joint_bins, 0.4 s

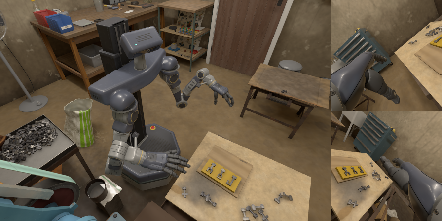R joints 83 36 -32 126 81 -94 -20, 388 -302 713, 41 21 -89, 79 39 46, 34, tips 67 92 83, 24 138 102, 3 144 111, -19 126 113, -38 95 104. L joints 64 26 -30 129 49 -91 -13, 438 291 675, 41 -9 -91, -89 19 -42, 96, tips 15 12 123, 24 -105 124, 6 -106 125, -10 -41 66, -21 -39 60. Torso joints 205. Base. Camera 601 -646 1424, -40 62 -67, 85 53 -2

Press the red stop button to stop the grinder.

128 128 128 128 128 128 128 0 127 111 139 122 90 148 127 72 145 133 91 145 131 115 137 128 128 128 128 128 128 128 255 128 128 128 128 128 128 128 128 128 128 128 128 128 128 128 128 128 128 128
